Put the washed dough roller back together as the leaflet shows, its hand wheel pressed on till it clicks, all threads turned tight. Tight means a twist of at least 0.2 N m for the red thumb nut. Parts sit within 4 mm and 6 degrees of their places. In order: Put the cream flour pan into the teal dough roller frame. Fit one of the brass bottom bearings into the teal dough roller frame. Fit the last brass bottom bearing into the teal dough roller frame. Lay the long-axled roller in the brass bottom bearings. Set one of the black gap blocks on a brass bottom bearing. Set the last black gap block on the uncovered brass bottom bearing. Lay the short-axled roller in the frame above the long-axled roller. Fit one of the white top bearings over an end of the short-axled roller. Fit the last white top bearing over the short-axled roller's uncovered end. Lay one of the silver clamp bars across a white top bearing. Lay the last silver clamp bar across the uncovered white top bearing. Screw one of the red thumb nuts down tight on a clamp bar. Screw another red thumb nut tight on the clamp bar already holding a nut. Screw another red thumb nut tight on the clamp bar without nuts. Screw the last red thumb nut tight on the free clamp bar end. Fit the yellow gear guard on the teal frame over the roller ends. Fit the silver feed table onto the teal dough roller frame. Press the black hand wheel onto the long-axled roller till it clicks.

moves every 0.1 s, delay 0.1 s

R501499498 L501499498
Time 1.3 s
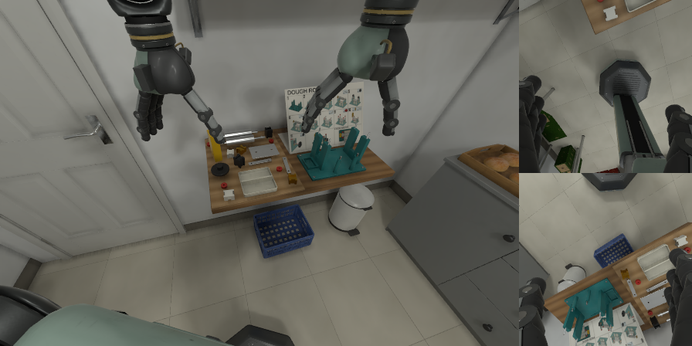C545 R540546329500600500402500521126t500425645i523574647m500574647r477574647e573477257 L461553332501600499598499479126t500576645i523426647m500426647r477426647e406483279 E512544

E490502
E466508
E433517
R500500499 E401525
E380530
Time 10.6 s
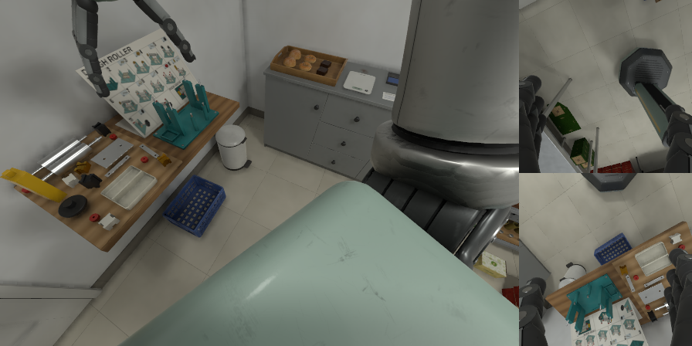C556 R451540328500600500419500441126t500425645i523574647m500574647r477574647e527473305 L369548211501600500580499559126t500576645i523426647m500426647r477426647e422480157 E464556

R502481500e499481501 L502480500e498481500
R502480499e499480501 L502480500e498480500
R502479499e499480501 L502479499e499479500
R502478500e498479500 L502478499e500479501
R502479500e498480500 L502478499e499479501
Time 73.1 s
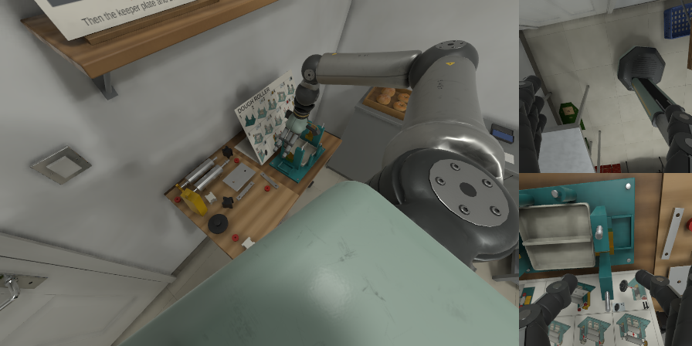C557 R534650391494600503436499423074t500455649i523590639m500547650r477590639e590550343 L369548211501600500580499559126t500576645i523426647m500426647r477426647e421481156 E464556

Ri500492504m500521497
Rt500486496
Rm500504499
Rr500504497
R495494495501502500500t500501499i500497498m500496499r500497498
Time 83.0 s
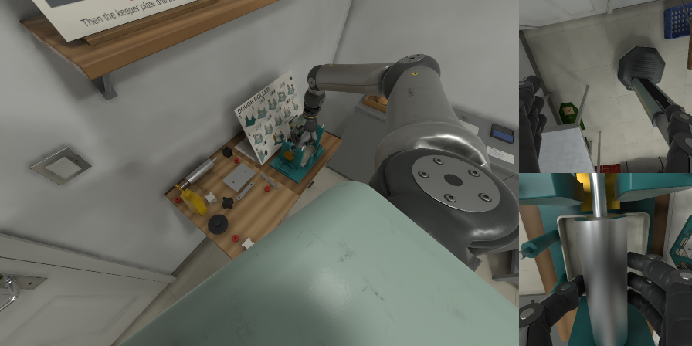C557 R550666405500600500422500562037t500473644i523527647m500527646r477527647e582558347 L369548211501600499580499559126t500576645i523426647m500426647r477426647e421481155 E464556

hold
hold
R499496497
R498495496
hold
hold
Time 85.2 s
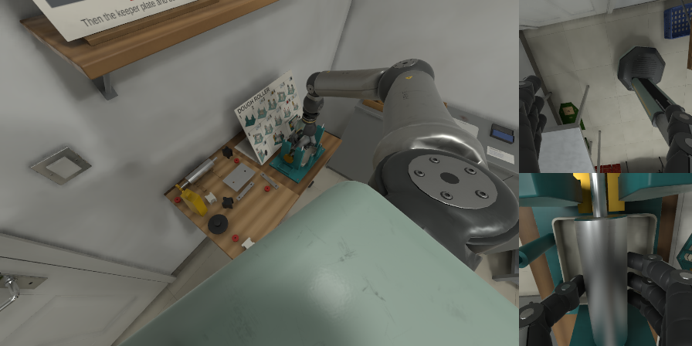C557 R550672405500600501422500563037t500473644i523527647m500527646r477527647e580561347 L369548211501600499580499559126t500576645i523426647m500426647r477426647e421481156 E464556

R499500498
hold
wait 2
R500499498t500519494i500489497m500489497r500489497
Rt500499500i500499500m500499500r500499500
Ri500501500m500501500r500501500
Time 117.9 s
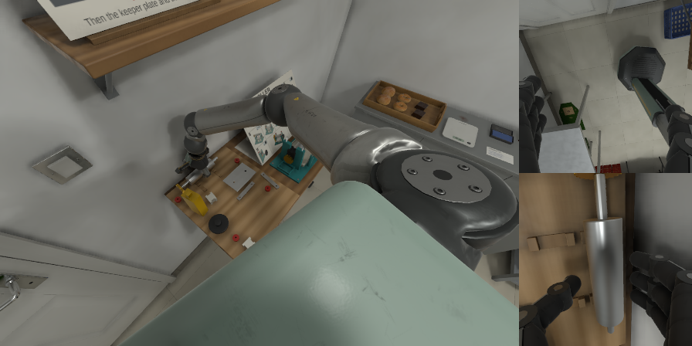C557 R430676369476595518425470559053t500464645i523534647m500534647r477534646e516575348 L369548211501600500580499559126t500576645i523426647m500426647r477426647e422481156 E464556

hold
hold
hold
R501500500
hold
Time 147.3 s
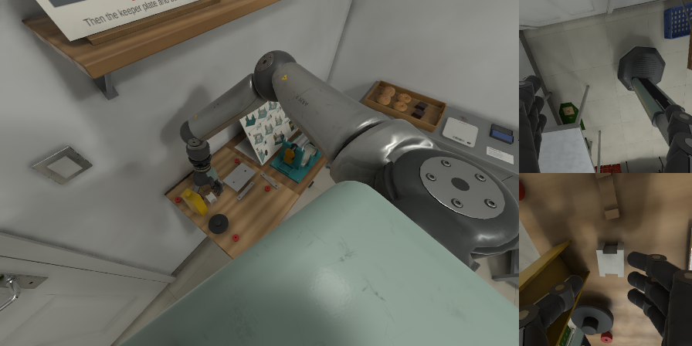C557 R446675339495598481574516566048t500466645i523531647m500532647r477532647e509557348 L369548211501600500580499559126t500576645i523426647m500426647r477426647e421481156 E464556

R501503501501501499500t500503500i500498500m500497500r500497500
R501508502503501497500m500498500e491509495
R502512502503501497500t500501500i500499500r500498500e490515495
R502514501502500498500t500501500i500499500m500499500r500499500
R501512500t500507499i500496499m500495499r500496499
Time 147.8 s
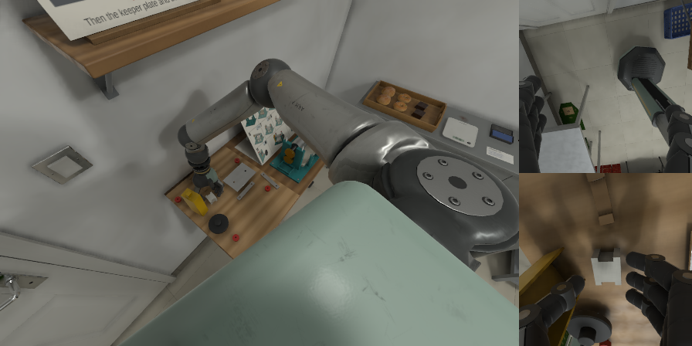C556 R446680340499599485575511565044t500468645i523530647m500530647r477529647e506561347 L369548211501600500580499559126t500576645i523426647m500426647r477426647e421481156 E464556

R502510500t500501500i500499500m500499500r500499500
R502507500
Rr500502500
hold
R501499500
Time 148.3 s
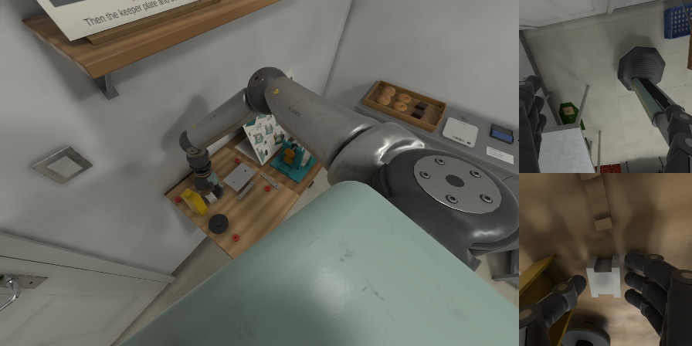C557 R446684340499599485575511566041t500470644i523529647m500528647r477529646e505564346 L369548211501600500580499559126t500576645i523426647m500426647r477426647e421481156 E464556

hold
Rt500503500i500497500m500496500r500496500
Rt500504500i500495500m500495500r500495500
Rm500495500
Rt500504500i500495500m500495500r500495500
Rt500504500i500495500m500495500r500495500
Rt500504500i500495500m500495500
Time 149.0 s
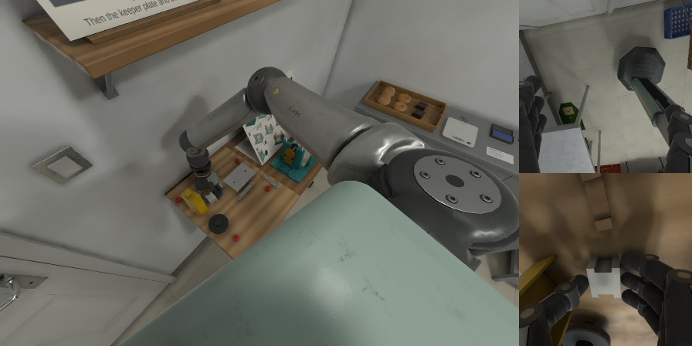C557 R446684340499599485575511566032t500474644i523523647m500523647r477523646e505564346 L369548211501600500580499559126t500576645i523426647m500426647r477426647e421481156 E464556

Rt500499500i500495500m500500499r500495500
Rt500502499i500499499m500498499r500499499
Rt500509498i500497499m500495499r500497499
Rt500516495i500495498m500492498r500495498
Rt500517495i500493498m500491498r500493498
Ri500492498r500492498
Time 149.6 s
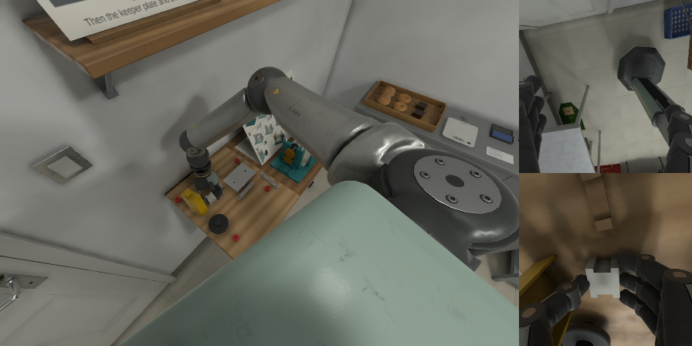C557 R446683340499599485575511566028t500475644i523521646m500521647r477521646e505564346 L369548211501600500580499559126t500576645i523426647m500426647r477426647e421481156 E464556

Rm500490497
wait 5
R505491501
R511477504
R517471507500507500500
R521476509501518498500
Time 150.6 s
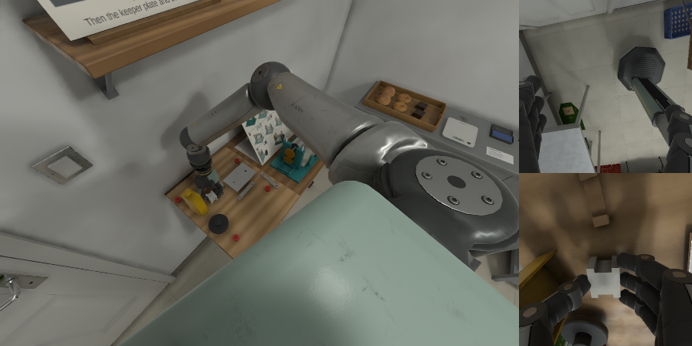C557 R448679341499599485575510566028t500476644i523521647m500521647r477521646e509560348 L369548211501600500580499559126t500576645i523426647m500426647r477426647e422481156 E464556

R525482512502527496500
R529484514503533496500
R533483516503535496500
R536482517502536496500
R538481518502536497500
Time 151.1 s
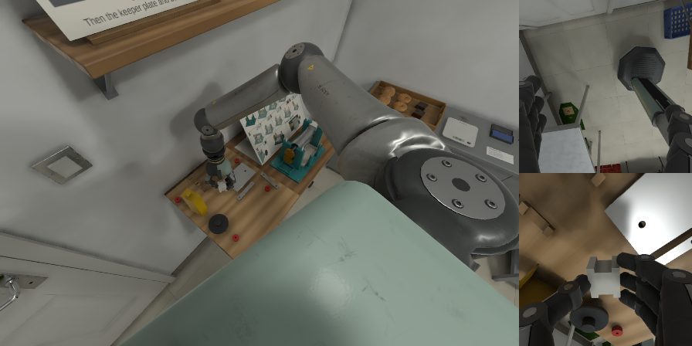C557 R462668348498600490598504520028t500476644i523521647m500521647r477521646e526555354 L369548211501600500580499559126t500576645i523426647m500426647r477426647e421481156 E464556

R540481518503536497500
R540481518503536498500
R539481518503536498500e539491500
R539481519503537499500e538491498 Le497500501
R539482518503537499500
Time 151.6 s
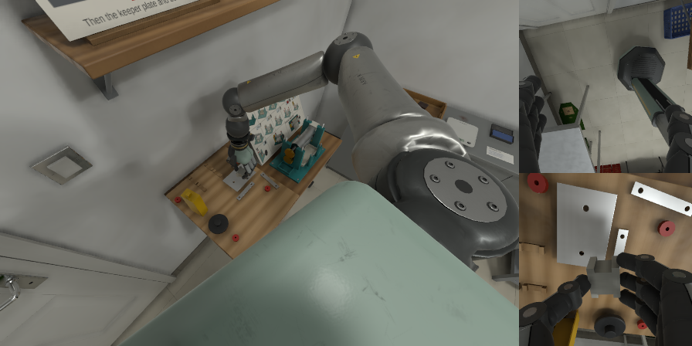C557 R482658359498600497588500453028t500476644i523520647m500521647r477521646e550551356 L369548211501600500580499559126t500576645i523426647m500426647r477426647e421481156 E464556

R538481518502536500500
R538481518502536500500
R537483517503537500500
R532486515503536501500
R531488515502534502500
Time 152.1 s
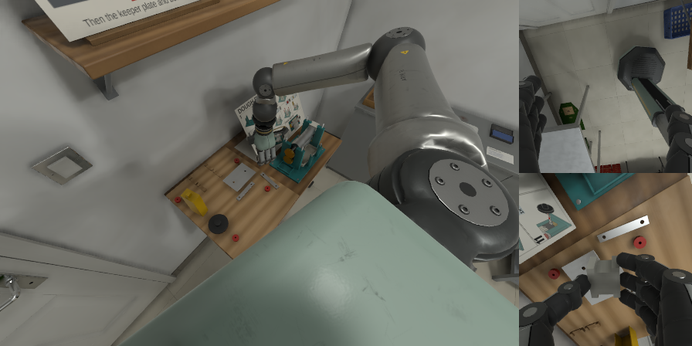C557 R503649369498600504537504407028t500476644i523520647m500521647r477521646e572548352 L369548211501600500580499559126t500576645i523426647m500426647r477426647e420481156 E464556

R535489518502532502500
R538491520503531502500e529498486
R541494521503533502500e526499486
R539497521502535503500
R534500518502536504500
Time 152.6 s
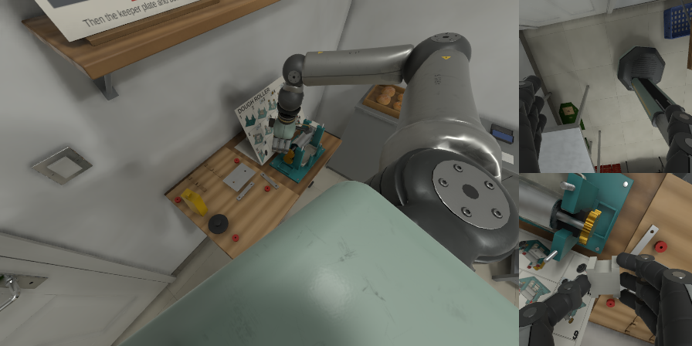C557 R525644382498599510468509406028t500476644i523520647m500521647r477521646e591549343 L369549211501600500580499559126t500576645i523426647m500426647r477426647e420481156 E464556

R528504515503529503500
R521509511502515502500
R513509507501506501500
R506505502
hold
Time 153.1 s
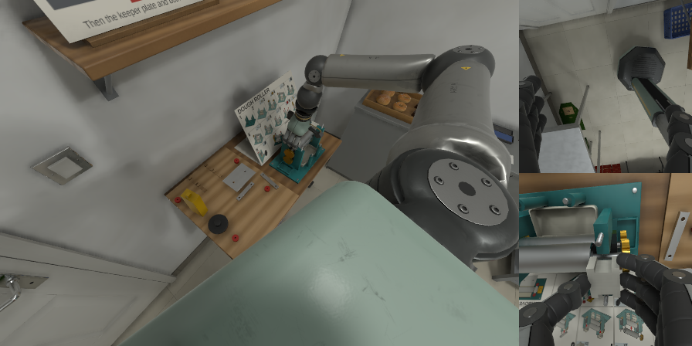C557 R537648389498599514436509423028t500476644i523520647m500521647r477521646e596551339 L369549211501600500580499559126t500576645i523426647m500426647r477426647e420481156 E464556

hold
hold
R500501499499500500500
R499504500499500501500
R499505499499499501500
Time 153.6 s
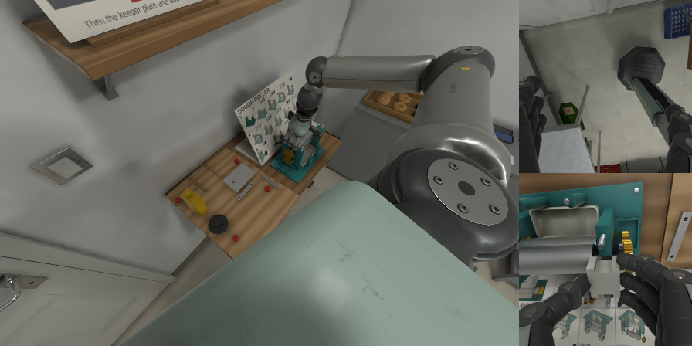C557 R537648389498599513437509423028t500476644i523520647m500521647r477521646e596551340 L369549211501600500580499559126t500576645i523426647m500426647r477426647e420481156 E464556

R500503498
R500503499
R501503499
R501502498
hold
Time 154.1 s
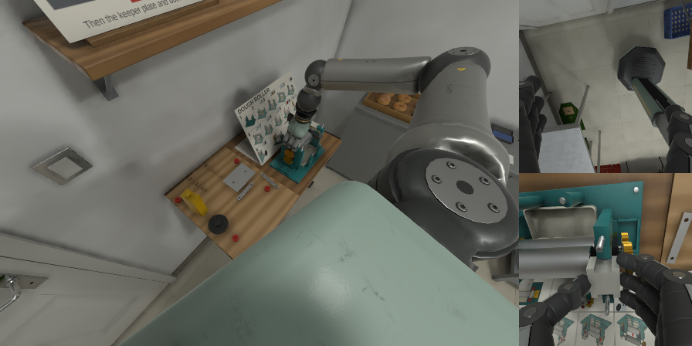C557 R537651389497599512437507423028t500476644i523520647m500521647r477521646e595552340 L369549211501600500580499559126t500576645i523426647m500426647r477426647e420481156 E464556

R500499499
hold
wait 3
R500499500
hold
hold
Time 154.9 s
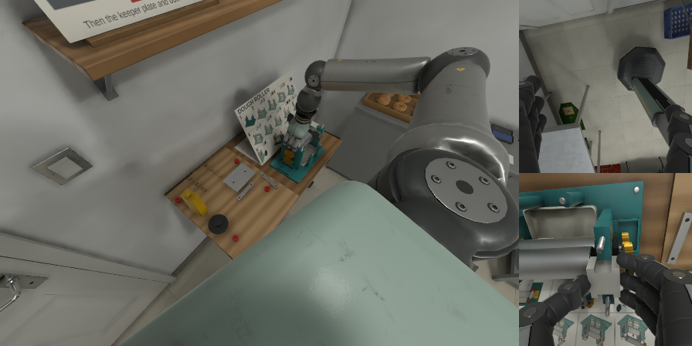C557 R537651389497599512437507423028t500476644i523521647m500521647r477521646e595552340 L369549211501600500580499559126t500576645i523426647m500426647r477426647e420481156 E464556

R501502499m500489497
R501505499501500501500
R501504499
hold
hold
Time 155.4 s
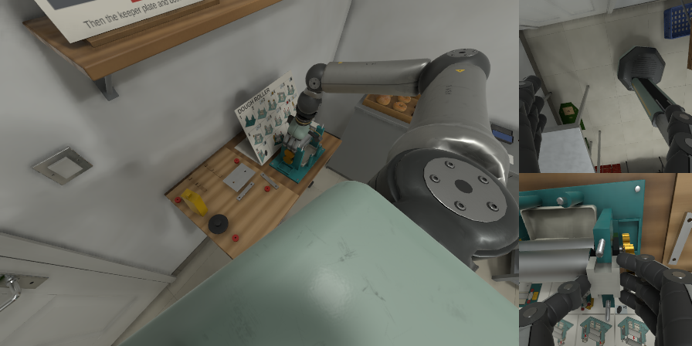C557 R537653389496599513437507423028t500476644i523521647m500521647r477521646e595552340 L369549211501600500580499559126t500576645i523426647m500426647r477426647e420481156 E464556

Rt500511496i500494498m500492497r500494498
Rt500504499i500498499m500497499r500498499
Rt500499500i500501500m500501500r500501500
R500499499
Rt500499500i500501500m500501500r500501500
Rt500499500i500501500m500501500r500501500
Rt500497500i500503500m500503500r500503500
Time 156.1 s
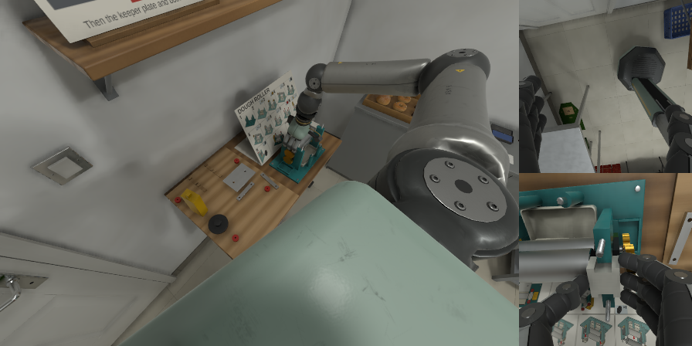C557 R537653389496599513437507423032t500474645i523522647m500523647r477523647e595552340 L369549211501600500580499559126t500576645i523426647m500426647r477426647e420481156 E464556

R498497497t500494500i500507500m500506500r500506500
R490488492499501500500t500495500i500506500
R480480486499502499500t500498500
R469489479498502499500e481494513 Le499501501
R461505474496503499500 Le502499503
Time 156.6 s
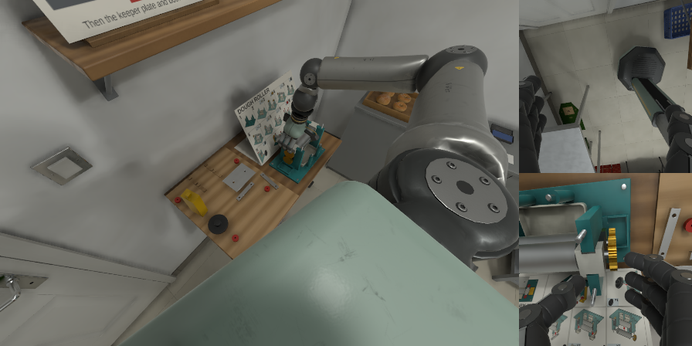C557 R530648385497599512436507424042t500469645i523529647m500529647r477528647e594552341 L369549211501600500580499559126t500576645i523426647m500426647r477426647e420481156 E464556

R462522476496504499500
R467535479496505499500
R473543482495505499500
R477544484496504499500
R480544485497503499500
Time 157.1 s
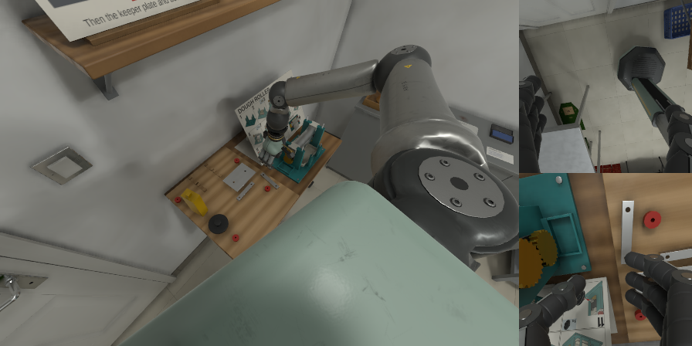C557 R511667372500600503429502429042t500469645i523529647m500529647r477529647e573558351 L369548211501600500580499559126t500576645i523426647m500426647r477426647e421481156 E464556

R483540487498502499500e469519507
R490525492499501500500
hold
hold
hold
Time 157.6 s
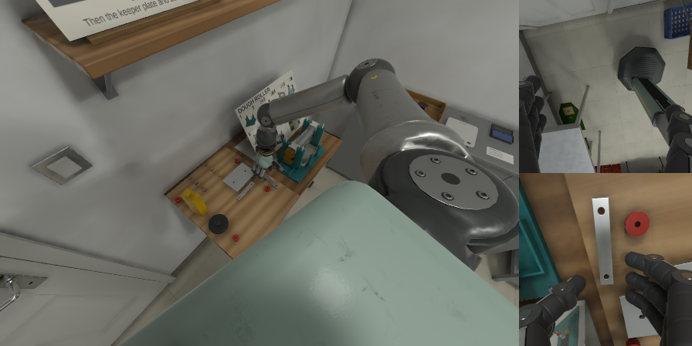C557 R506678369501600501428501431042t500469645i523529647m500529647r477529647e565563353 L369548211501600500580499559126t500576645i523426647m500426647r477426647e421481156 E464556

hold
hold
hold
R500500500
hold
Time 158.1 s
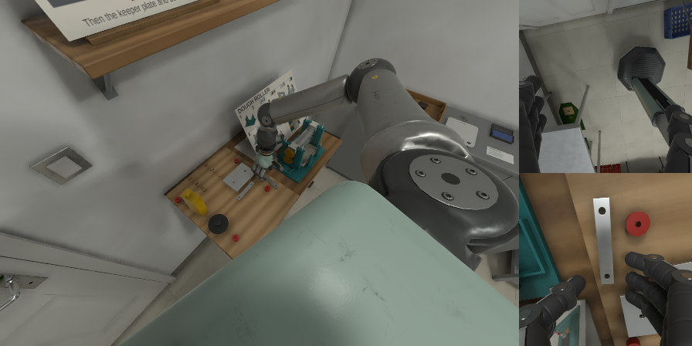C557 R506678369501600501428501431042t500469645i523529647m500529647r477529647e565563353 L369548211501600500580499559126t500576645i523426647m500426647r477426647e421481156 E464556

hold
hold
R501509499t500503500i500496500m500496500r500496500
R500519498501501501500t500504500i500495500m500495500r500495500
R500520498t500504500i500495500m500495500r500495500
R500515499500500500500t500504500i500495500m500495500r500495500
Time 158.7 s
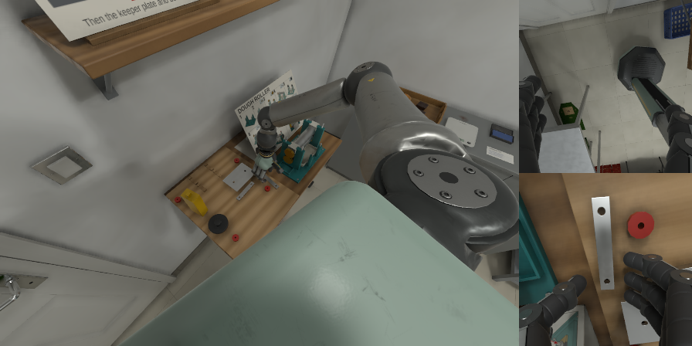C557 R506683369501600501428501431038t500471645i523527647m500527647r477526647e564565353 L369548211501600500580499559126t500576645i523426647m500426647r477426647e421481156 E464556

R500508499t500504500
Rt500503499m500498499
Rt500509498i500495499m500495499r500496499
Rt500514496i500492498m500492498r500493498
Rt500512496i500493498
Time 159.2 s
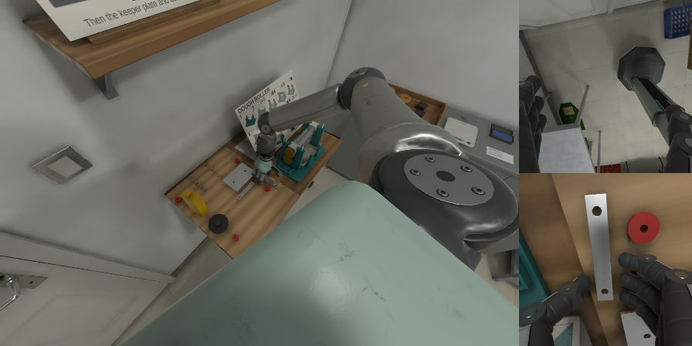C556 R505687369500600501428501431027t500477644i523522646m500521646r477521646e562568353 L369548211501600500580499559126t500576645i523426647m500426647r477426647e421481157 E464556

Rt500510497i500493499m500494499r500494499
Rt500508497i500494499m500494499r500494499
hold
Rt500509497m500493498r500493498
Ri500494498
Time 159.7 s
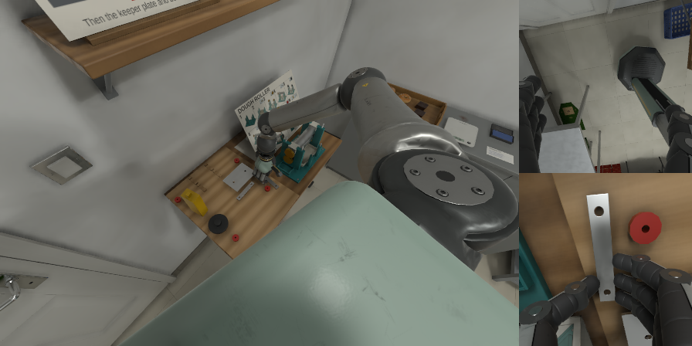C557 R506687369500600501428501431013t500485642i523516645m500516645r477516646e562568353 L369548211501600500580499559126t500576645i523426647m500426647r477426647e421481156 E464556

hold
Rt500510497i500494499
hold
hold
R501497500
R502483500
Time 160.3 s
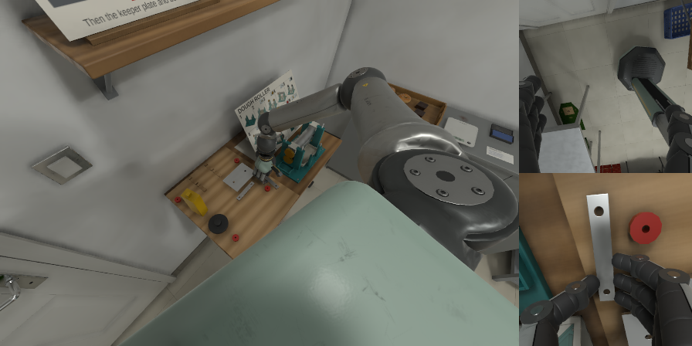C557 R506687369501600501428501431013t500485643i523515646m500515645r477516645e562568353 L369548211501600500580499559126t500576645i523426647m500426647r477426647e421481156 E464556

R502466501t500511496i500493498m500493498r500493498
R505455503500499500500i500495499m500495500r500495500
R508451505500498500500t500505499i500496499m500496500r500496500e515475499
R509450507t500492505i500502502m500503503r500504503e515474498
R508458506500499500500t500495505i500500502m500500502r500501502
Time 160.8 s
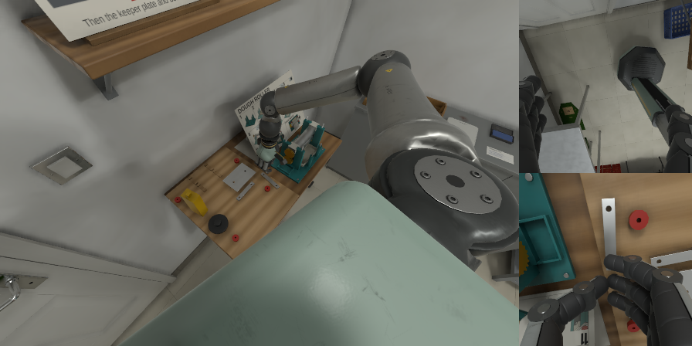C557 R508666371500600502429501430000t500495640i523507644m500509645r477508644e569559352 L369548211501600500580499559126t500576645i523426647m500426647r477426647e421481156 E464556

R504478503t500496504i500500502m500498501r500499502
Rt500501502i500497501m500496500
Rt500503501i500496500m500495500r500496500
R500502499t500497500i500504500m500504500r500503500
R498511497t500492500i500509500m500508500r500508500
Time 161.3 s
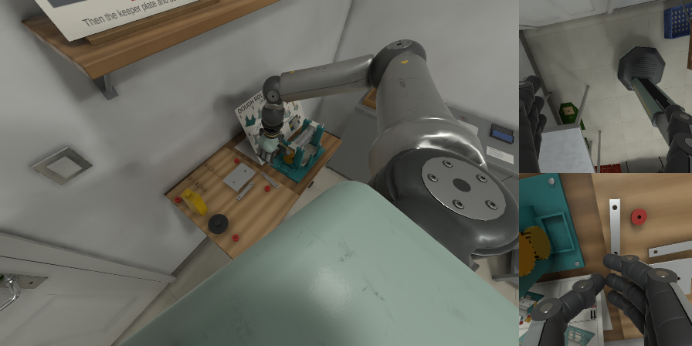C557 R510658372500600501429501429000t500491645i523507646m500507647r477507646e573553351 L369548211501600500580499559126t500576645i523426647m500426647r477426647e421481156 E464556

R496522495500501500500t500489500i500512500m500512500r500512500
R495530494t500488500i500512500m500511500r500511500
R494534494500502500500r500508500
R494534495t500495500
R495529496
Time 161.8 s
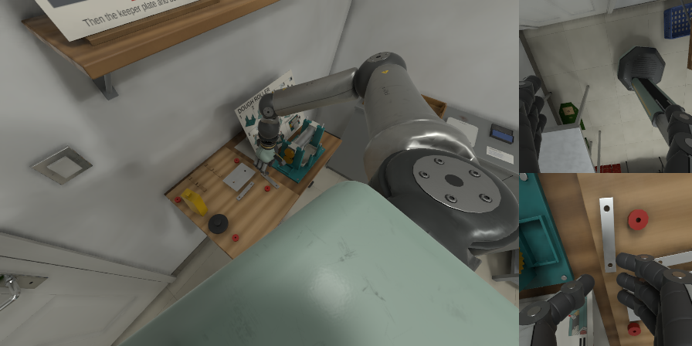C557 R507673370501600501428501431024t500478645i523521646m500520646r477520646e568560353 L369548211501600500580499559126t500576645i523426647m500426647r477426647e421481156 E464556

R498515497
R500504498500500500500
hold
hold
R501509498500500501500
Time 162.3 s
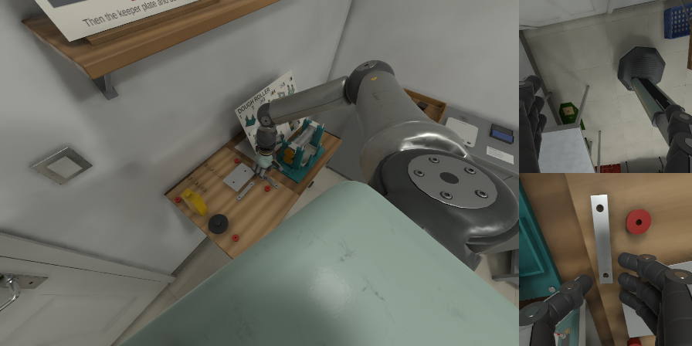C557 R506679369501600501428501431027t500477645i523522646m500521646r477522647e564564353 L369548211501600500580499559126t500576645i523426647m500426647r477426647e421481156 E464556

R502518498501500501500
R502519498e494508500
R500515499e492504501
R500508499e496504500
Re498502500
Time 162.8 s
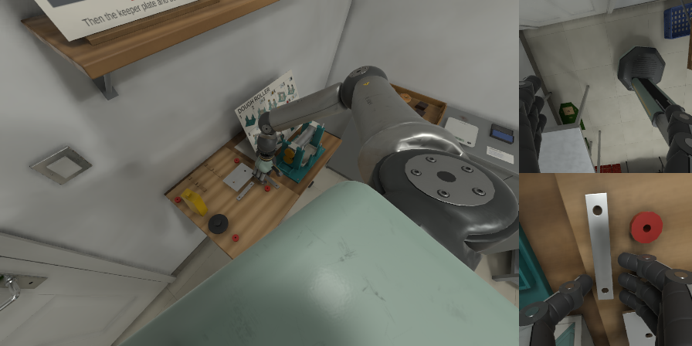C557 R506687369500600501428501431026t500477645i523521646m500521646r477521646e562567353 L369548211501600500580499559126t500576645i523426647m500426647r477426647e421481156 E464556

Ri500500501
Rm500501501
R502501499t500502500m500500501r500499501
R502502499t500505500i500497500m500496500r500496500
R502503499i500496500m500496500r500495500
Rt500505500m500495500r500495500
